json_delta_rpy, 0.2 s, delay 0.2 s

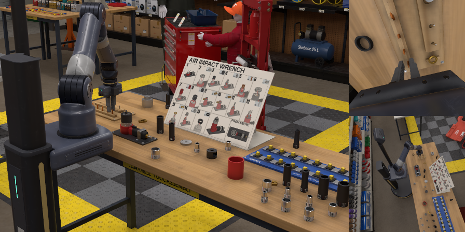R 456 274 46, 0 0 -100, 100 0 0, 17. Base. Camera -1069 -1582 833, 69 65 -33, 69 -73 0

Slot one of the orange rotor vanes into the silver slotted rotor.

{"arm": {"position": {"x": 0.6, "y": -0.3, "z": -0.3}, "grip": 0.00}}
